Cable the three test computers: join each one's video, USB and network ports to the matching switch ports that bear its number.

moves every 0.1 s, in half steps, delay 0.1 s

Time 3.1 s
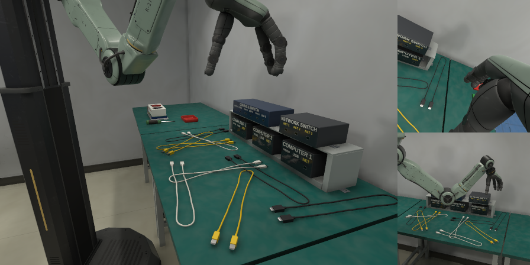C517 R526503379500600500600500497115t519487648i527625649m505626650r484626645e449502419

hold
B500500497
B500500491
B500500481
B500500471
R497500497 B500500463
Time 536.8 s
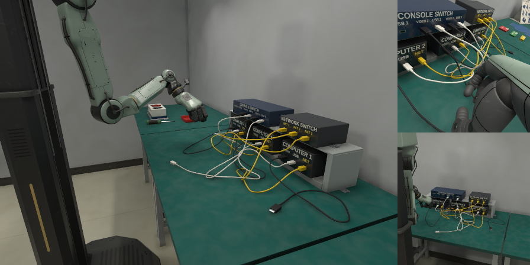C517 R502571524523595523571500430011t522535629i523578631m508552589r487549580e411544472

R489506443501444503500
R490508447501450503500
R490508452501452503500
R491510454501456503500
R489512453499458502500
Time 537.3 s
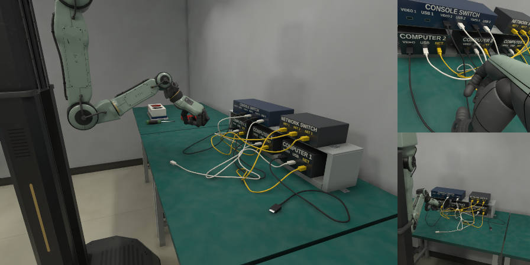C517 R498573510505595532596504474011t522535629i523578631m508552589r487549580e394545456

R487512453499458502500
R486512450499458502500
R485516448499458502500
R483518447499458502500
R480520444500458500500
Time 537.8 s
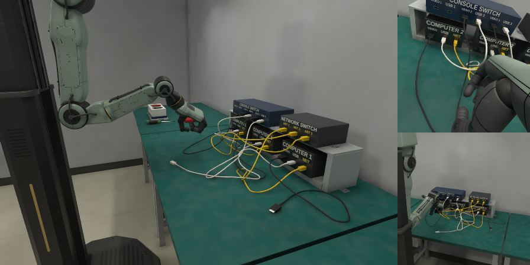C517 R493577496490595531599506514011t522535629i523578631m508552589r487549580e387544458

R479522441500458500500
R476526438500456500500
R474530433502454501500
R472536426502452501500
R473540428500454500500
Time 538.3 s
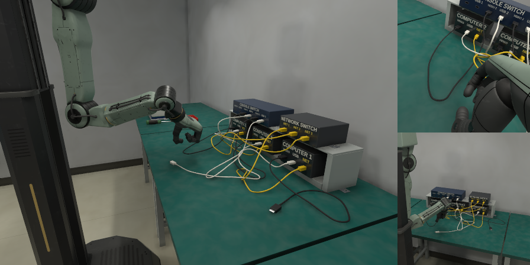C517 R486584478479594526584504553011t522535629i523578631m508552589r487549580e392545463

R480540439500460500500
R486536452499468502500
R490528464499476504500
R493518478499486502500
R497508490497494501500
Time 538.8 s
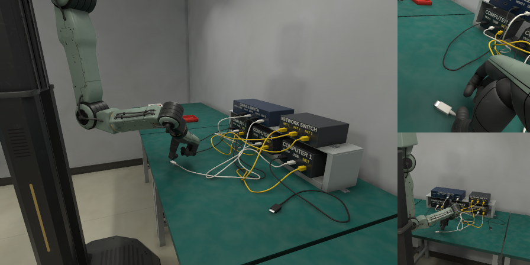C517 R481593464472594520564503577011t522535629i523578631m508552589r487549580e402545460

R500500500497498501500
hold
R500500500
hold
R497502501
R492506505500502500500
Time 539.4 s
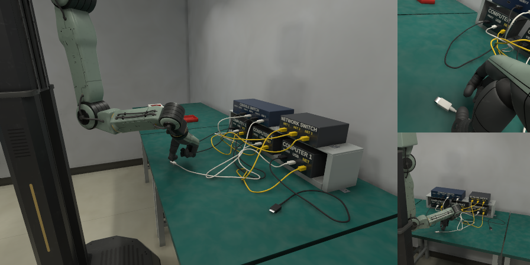C517 R481594463471594519563504578011t522535629i523578631m508552589r487549580e403545460

R485514512500506500500
R479522516500508500500
R476526519500508500500
R482528515500506500500
R491528507
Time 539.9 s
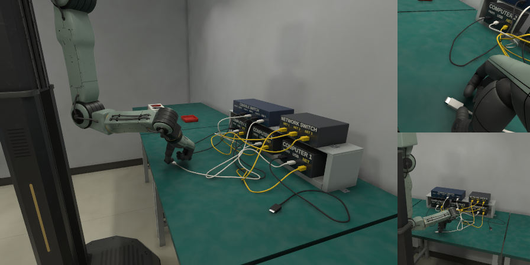C517 R476599467472594521567504574011t522535629i523578631m508552589r487549580e397545462

R497524501
R500518500
hold
R498506499
R498506499500502500500
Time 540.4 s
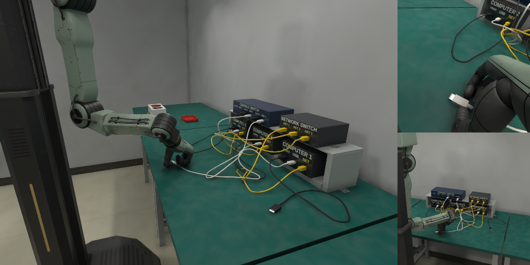C517 R476603468473594521568503574010t522535628i524577630m508552589r487549580e395545463

Rt500499500
hold
Rt500501501i500499501
Rt500504501i500496501
hold
Ri500496500
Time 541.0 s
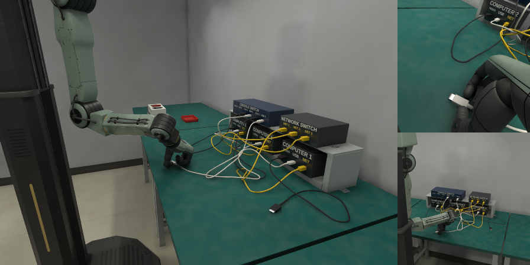C517 R476603468473594521568503573008t522537629i524575630m508552589r487549580e395545463

Rt500502500i501496500
Ri500496501
Rt499502500i500496501
Rt500503498i500496498m500500499r500500499
Rt501514493i502487493m500500497r500500497
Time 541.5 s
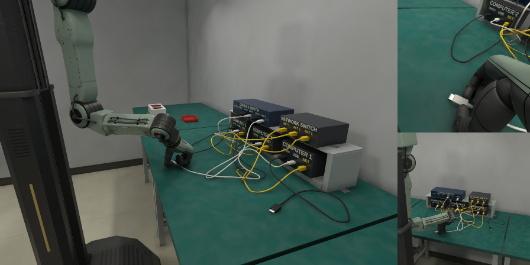C517 R476603468473594521568503573003t523539629i524571630m508552589r487549580e395545463

Rt503522487i505480487m500500496r500500496
Rt503523487i505479486m500500496r500500496
Rt503525486i505477486m500500496r500500497
Rm500500496r500500497
Rm500500496r500500497
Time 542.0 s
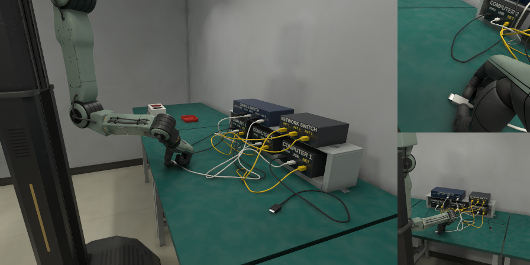C517 R476603468473594521568503573002t523541628i524571630m508552583r487549574e395545463

Ri505476485m500500496r500501497
Rm500500496r500501497
hold
Rm500501498r500501497
hold
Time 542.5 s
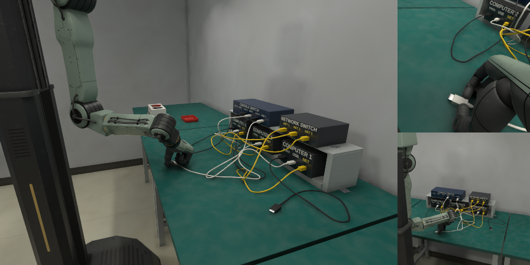C517 R476603468473594521568503573002t523541628i525570630m508552578r487550570e395545463

R497502501t503523487i505478486m500502498r500501498
R501486503t502519490i503481489r500501499
R509470510499504502500t502516492i503484491
R531468533500514500500t501513494i502487493
R548478554500524500500t501509496i500491495m500500499r500501499
